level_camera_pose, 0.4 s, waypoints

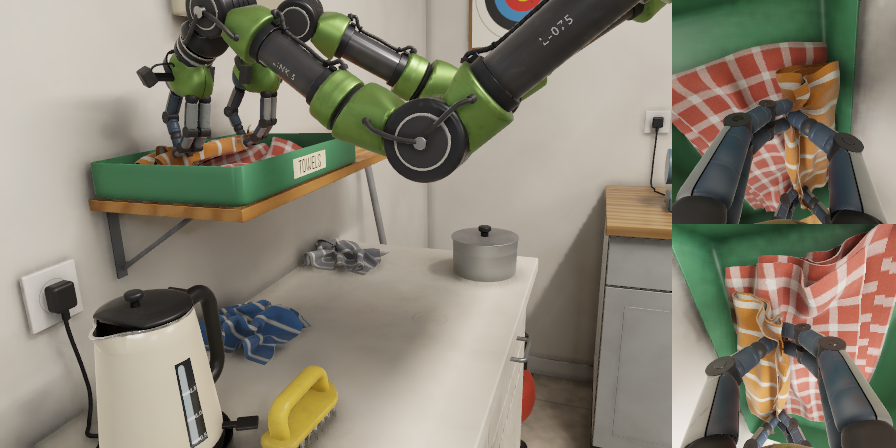R -167 103 1024, -21 97 11, 89 24 -38, 0, tips 0 -14 145, 12 2 146, -12 3 146. L -250 101 879, -22 97 11, -69 -23 68, 0, tips 0 13 143, 12 1 145, -12 1 145. Base. Camera 482, -1 26 96, 100 5 0
R458526506479597511589524462000t500500500i500500500m500500500 L437525470478597511431477568000t500500500i500500500m500500500 B500500500

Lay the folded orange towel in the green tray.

R461531505492600504592509461000t500528484i500477487m500479488 L442531467492600504428491569000t500476487i500519488m500517490
